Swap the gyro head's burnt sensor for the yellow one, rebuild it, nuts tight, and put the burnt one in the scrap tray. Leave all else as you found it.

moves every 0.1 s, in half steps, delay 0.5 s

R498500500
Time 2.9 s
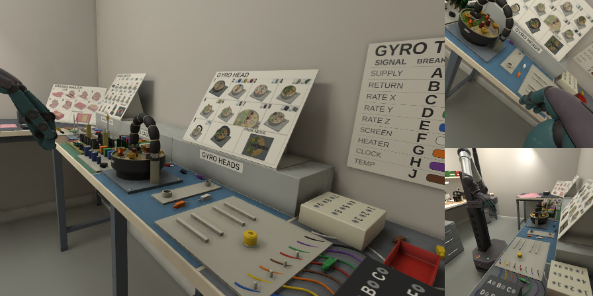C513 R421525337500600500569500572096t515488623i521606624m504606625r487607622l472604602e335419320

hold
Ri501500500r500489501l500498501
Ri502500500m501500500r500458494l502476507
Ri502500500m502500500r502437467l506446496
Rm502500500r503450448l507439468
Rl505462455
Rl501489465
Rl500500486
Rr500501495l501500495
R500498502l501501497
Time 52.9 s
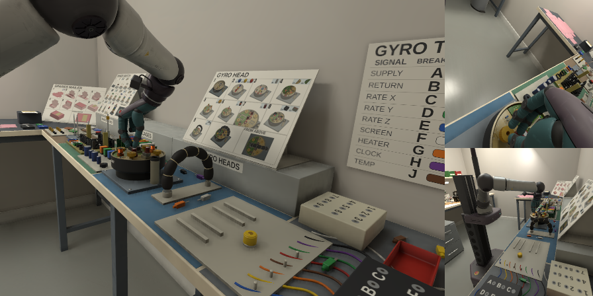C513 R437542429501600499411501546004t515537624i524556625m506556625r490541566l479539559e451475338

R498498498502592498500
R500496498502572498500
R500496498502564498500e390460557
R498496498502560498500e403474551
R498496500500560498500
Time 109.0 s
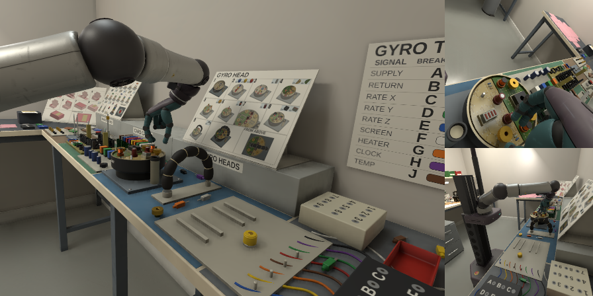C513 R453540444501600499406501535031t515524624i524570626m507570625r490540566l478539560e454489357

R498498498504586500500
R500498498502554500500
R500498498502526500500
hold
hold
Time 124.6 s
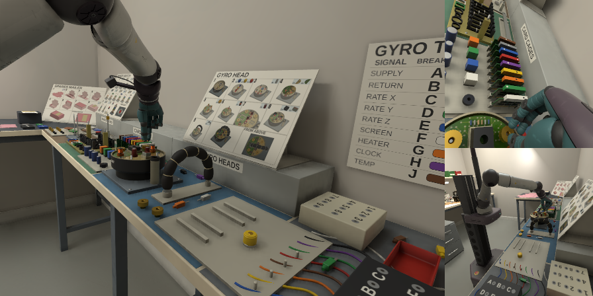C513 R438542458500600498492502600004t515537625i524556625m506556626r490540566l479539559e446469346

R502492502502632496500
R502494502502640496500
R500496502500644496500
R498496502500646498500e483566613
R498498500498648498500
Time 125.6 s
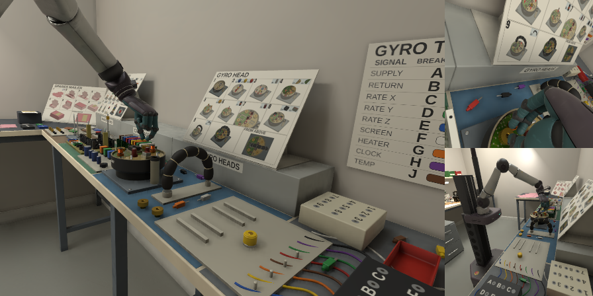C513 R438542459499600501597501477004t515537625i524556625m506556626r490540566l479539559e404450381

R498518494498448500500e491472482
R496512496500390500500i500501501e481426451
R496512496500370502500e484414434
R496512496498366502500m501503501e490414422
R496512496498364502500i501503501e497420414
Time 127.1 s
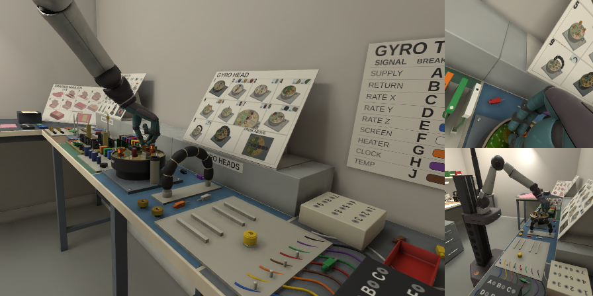C513 R438546459500600499585500552002t514537624i523553624m506555624r490540566l479539559e407446371

R504514494500394502500e660670441
R504514496500386502500e635688470
R504514496500378502500i502510503e600686509
R502516498498370500500e564666552
R502516498498366500500i502509502e529634589
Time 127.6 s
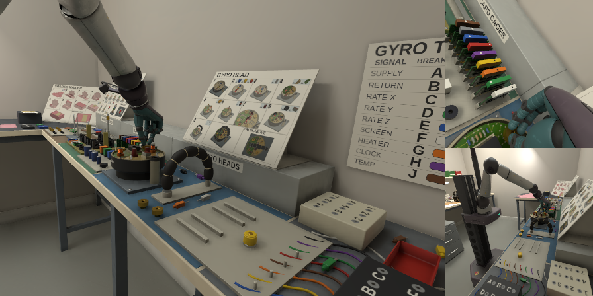C513 R438546459500600500521500598003t514537624i523554624m506556625r490540566l479539559e429452354

R500516498498364500500m501501501e497600618
R500516498498364502500m501500501e470568637
R498516498498364500500e448546648
R498514498498364500500i502506501m500499500e428532650
R498496498498392500500
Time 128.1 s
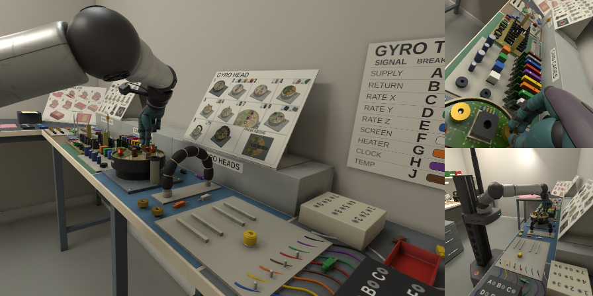C513 R439546459501600500439500579006t514537624i524557626m506559626r490540566l479539559e455488349

R500468496496436500500m500499500
R500456496498474498500
R498460494i499497500
R498482496i498494499
Rm499499499
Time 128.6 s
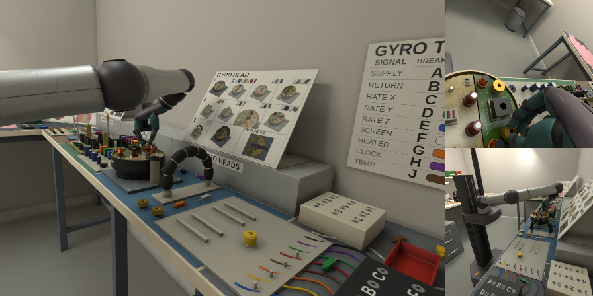C513 R439546459499600501400500491005t515537624i524557626m507558626r490540566l479539559e450502377

Ri499497498
Ri500498499
R500504496500530500500
R500510496500576500500
R502510494502618500500e576492368
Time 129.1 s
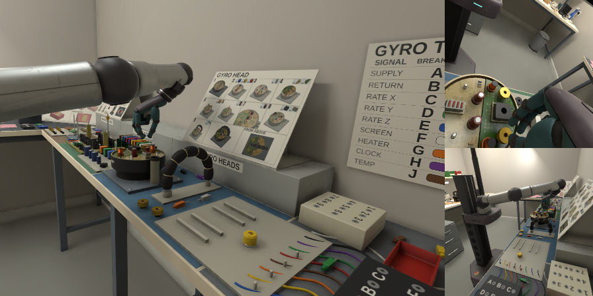C513 R439540459500600500404500472006t515537624i524559626m507557626r490540566l479539559e443500386

R500504492502640500500e571476344
R498498492502646500500e551456342
R496496494502646502500
R494498496504642500500
R494500496504636500500
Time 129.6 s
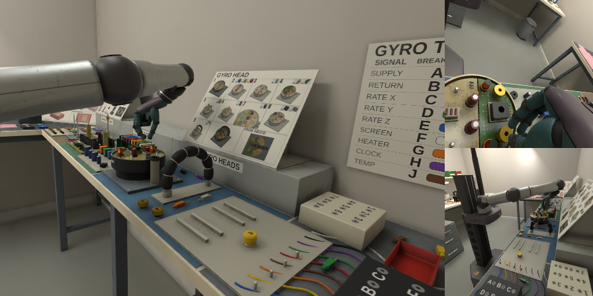C513 R439542459501600499400501497004t515537624i524556625m506556625r490540566l479539559e446499381

R494500496504628500500e419338460
R496500498504620500500
R496500498504614500500
R496498500502610498500e334358563
R498494500502608498500
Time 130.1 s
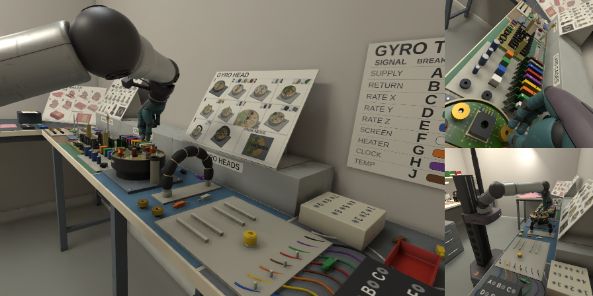C513 R439542458501600498450502586004t515537624i524556625m506556625r490540566l479539559e455487351

R500490500504610498500
R500490500504618496500e384464579
R500490500502628496500e418494584
R500492502502638496500e449520596
R500494502500644496500e467540607
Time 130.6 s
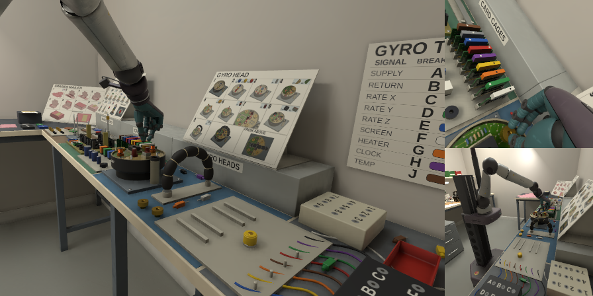C513 R438543458499600498534502594004t515537624i524556625m506556625r490540566l479539559e430452352

R498496502500646496500
R498498500498646498500
R498504500498646498500
R498510498498646500500e509604606
R498522498498646500500e521618597
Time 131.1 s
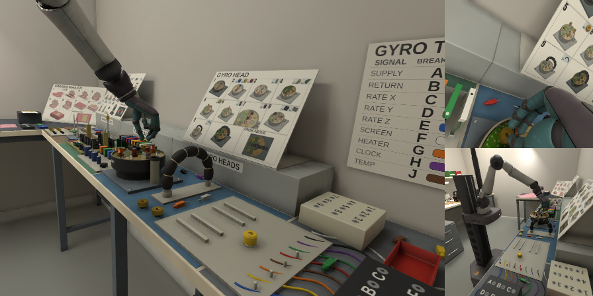C513 R438542459499600500596501529004t515537624i524556625m506556625r490540566l479539559e407445369

R500530498498640500500e526622583
R500530498498570500500e501566548
R498522498498480500500
R494512496500406502500
R496512496500374502500i500501501
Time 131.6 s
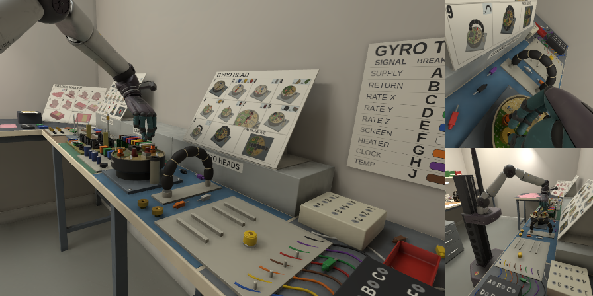C513 R439543460500600501569501428004t515537624i524556625m506556625r490540566l479539559e405460392

R496512496498366502500m501501501e484412424
R494512496498364500500m501502501e496418416
R494512496498364500500i501504501
R494512494498364502500t501501500
R496512492498364502500t501502500i501505502m500503502
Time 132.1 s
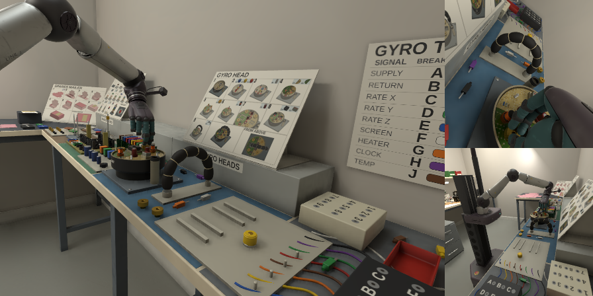C513 R439546459501600500560500420003t515537624i523555624m506555624r490540566l479539559e404468399

R496512492498366502500i501506502
R498512492498372500500e544476417
R498514490498382500500t500502500i502506502m500504502e566494424
R500516492498388502500i502506502
R500516492498394502500
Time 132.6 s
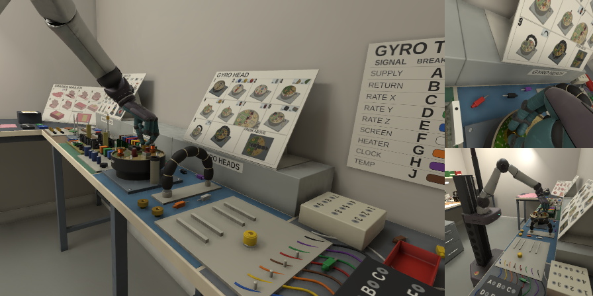C513 R439546459500600500600500507003t515536624i523554624m507555624r490540566l479539559e402450381

R502518494498398502500t499500500e654578421
R502518494500398502500i502506503m500504502e674618419
R504516494500396502500e676656427
R506516494500392502500i502508503
R506516494498382502500
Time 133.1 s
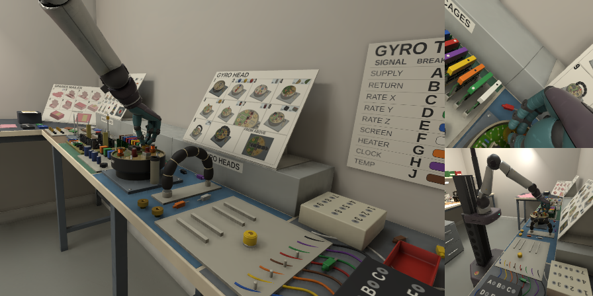C513 R438546459500600499555500583003t515538625i523555625m506556625r490540566l479539559e412445363

R504516494498372502500
R502516496498366502500m501502501
R500516498498364502500i501506501e515622604
R500516498498364500500e486590628
R500516498498364500500m500499500e460562643
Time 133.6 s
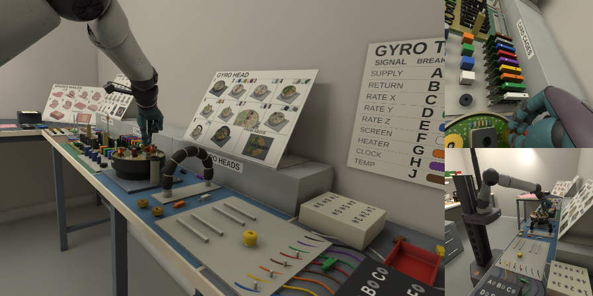C513 R439546459501600500481500598003t515537625i524555626m506557626r490540566l479539559e445468347

R500516498498364500500i501504501e436540650
R500508498498374500500e424520640
R500484496496414498500i501503501e437502600
R500460496498456498500m500499500
R500458494i501501500
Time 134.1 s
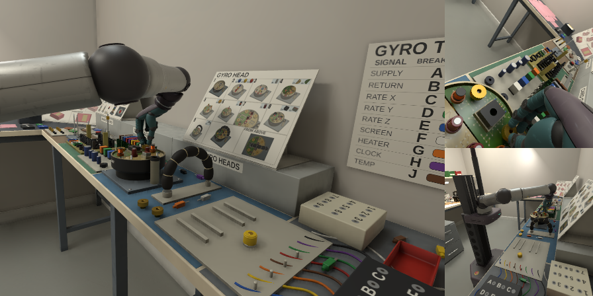C513 R439546459500600501408500539005t515538625i524558626m507558626r490540566l479539559e456498361

R498470496i500496499m500499499
Ri499496499
hold
hold
R502506494500548498500
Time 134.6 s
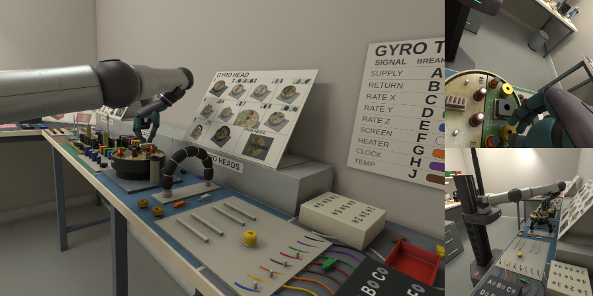C513 R439542459499600500404499473006t515538625i525561627m507557626r490540566l479539559e444501386

R502510494500598498500i500499500
R502508490500636498500e582484348
R498502492502644500500
R496498494502646502500
R496496496504646502500
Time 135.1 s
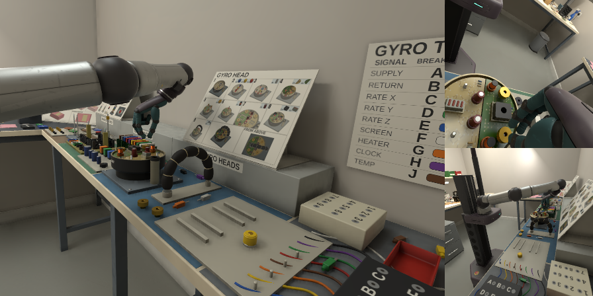C513 R439540459500600500404500473004t515538625i524557626m507556625r490540566l479539559e442499386

R496498496504640502500e475380397
R494500496504634500500
R494500498504624500500
R494500498504616498500e366330518
R496500498504612498500
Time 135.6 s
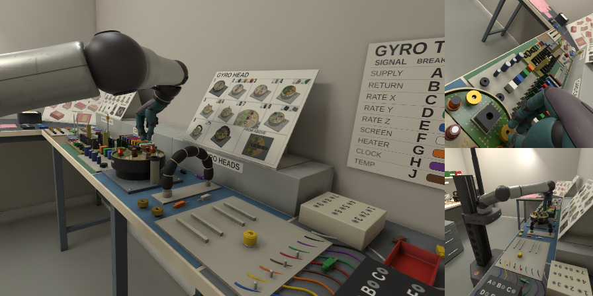C513 R439542458501600498424502565003t515538625i524556626m507556625r490540566l479539559e455493359

R498498498502610498500
R500492500504608498500e340410577
R500488502504612496500e368448576
R500490500502622496500e400480579
R500492502502632496500e429506590
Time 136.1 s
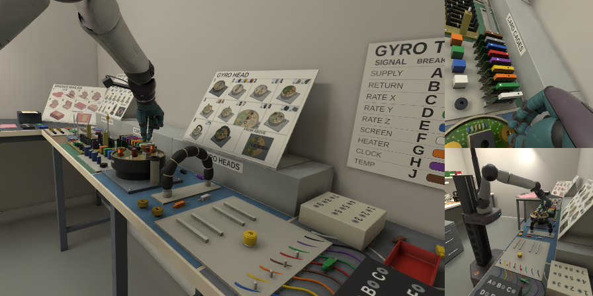C513 R438542458500600498509502600003t515538625i524556626m507556625r490540566l479539559e440462348

R500494502502640496500e453528599
R500496502500644496500
R498496502500646498500
R498500500498646498500e493582614
R498506500498646498500
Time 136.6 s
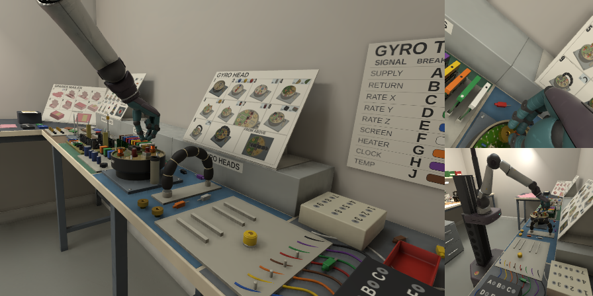C513 R438542458499600499581502558003t515538625i524556626m507556625r490540566l479539559e410443363

R498514498498646500500
R498524498498646500500e525620593
R498530498498618500500e530606569
R500528496498534500500
R498520496498448500500
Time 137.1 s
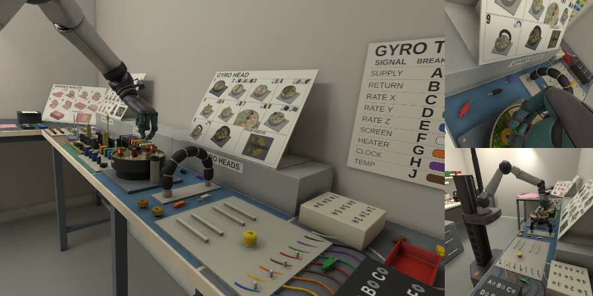C513 R439542459500600501590501456003t515538625i524556626m507556625r490540566l479539559e403453385

R496514496500390502500
R496514498498370502500e484414432
R496512498498364502500i501503501e494416420
R496512496498364502500t501500500i501504501m499501501e501422412
R496512494498364502500i501505501m499502501e505430408
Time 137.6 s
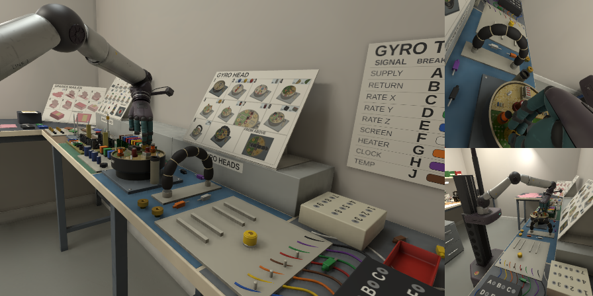C513 R439546459501600500536500407003t515538625i523555625m507556625r490540566l479539559e407473402

R496512494498364500500t501501499i501506501e513440406
R496512492498364500500
R498512492498366500500i502506502m501503502
R498512490498374502500t500502499i502506502m501504502
R500514490498380502500e574502424
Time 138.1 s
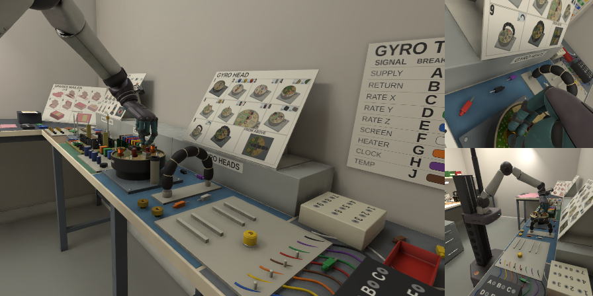C513 R439546459500600500597500475002t515536625i523553624m506555625r490540566l479539559e404455387

R500516492498388502500i501507503e608528425
R502516492500394500500t499501500m500504502e640562422
R502518494500398502500t499500501e664598419
R504518494498396502500e672638425
R504516494498394502500e662668441
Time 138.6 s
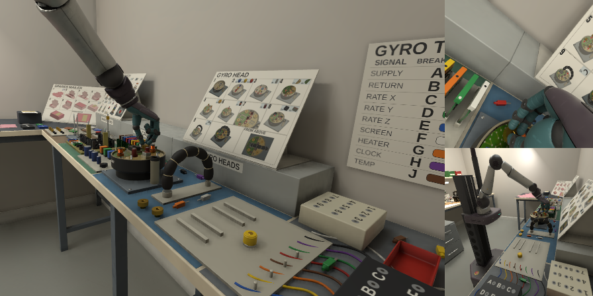C513 R438546459500600499575500566003t516537624i524555624m506555625r490540566l479539559e408445368

R506516494498386502500t500499500i502507502e637688470
R506516494498378502500e602686507
R504516496498370502500i502506502e563666550
R502516496498366502500e529636587
R500516498498364500500
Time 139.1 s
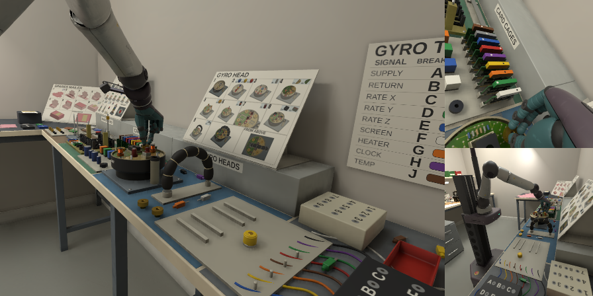C513 R438546459501600500506500600003t515538624i523555625m506556625r490540566l479539559e436458351

R500516498498362500500
R500516498498362500500i501503501m500500501
R500516498498364500500i501502501m500499501e428536650
R500498496498392500500
R500470496498436498500i501502501m501499500
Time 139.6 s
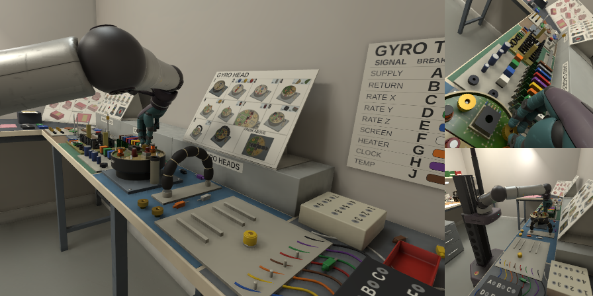C513 R439545459500600500424500565006t515537624i524558626m506558626r490540566l479539559e456493353

R502458496
Ri500498499m500499499
R498484496i499497499
Ri499497499
hold
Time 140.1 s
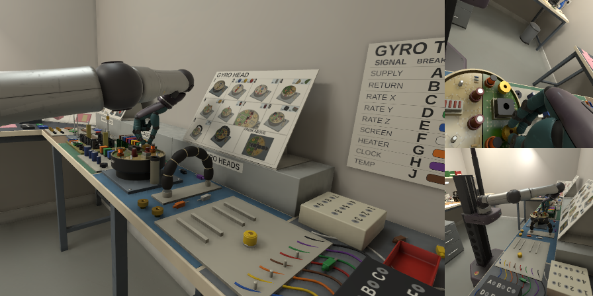C513 R439545459499600500402499478006t515537624i524558626m506557626r490540566l479539559e446502382

hold
R500502496500530500500
R500506496500578500500
R500506494500618500500e574492368
R500502492502640500500
R496498494502646500500
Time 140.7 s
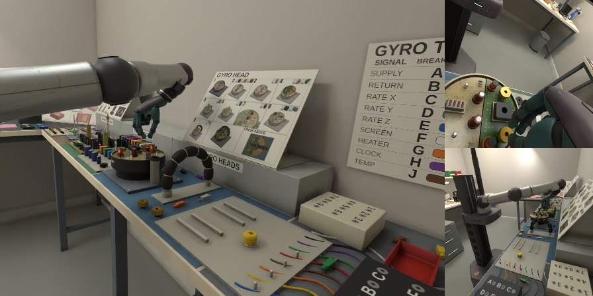C513 R439540459500600500404500472004t515537624i524556626m506556626r490540566l479539559e443499386

R496498494504646500500e522422357
R494498496504642502500
R494500496504636500500
R494500498504628500500e417340460
R494500498504620500500
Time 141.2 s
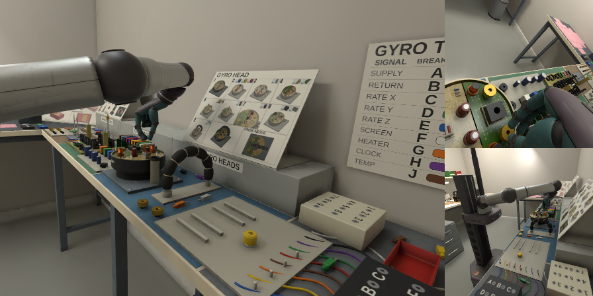C513 R440542459501600499404502528004t515537624i524556626m506556626r490540566l479539559e453497368

R496500498504614500500
R496496498504610498500e334358563
R498494500502608498500
R498490500502610498500
R500492502502618498500e386464581
